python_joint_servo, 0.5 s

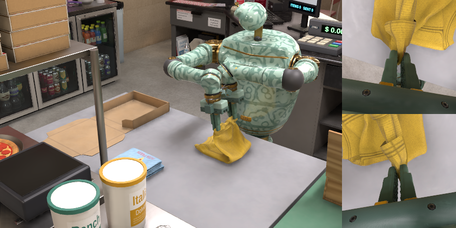R joints 98 11 -84 84 123 -104 -69, 504 32 992, 2 18 -98, 9 98 18, 6. L joints 110 14 -95 113 139 -116 134, 370 38 994, 1 19 -98, -7 -98 -19, 8. Torso joints 290. Base. Camera 1885 805 1810, -73 -53 -43, -58 81 -1
right.servo_j([1.719, 0.187, -1.461, 1.475, 2.143, -1.813, -1.198])
right.gripper.move(0.006)
left.servo_j([1.921, 0.237, -1.652, 1.980, 2.418, -2.030, 2.332])
left.gripper.move(0.008)
torso.move(0.290)
base.move(0.000, 0.000, 0.000)

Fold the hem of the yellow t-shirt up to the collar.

right.servo_j([1.625, 0.296, -1.467, 1.582, 2.039, -1.758, -1.243])
left.servo_j([1.824, 0.127, -1.689, 1.897, 2.307, -1.996, 2.346])
left.gripper.move(0.007)
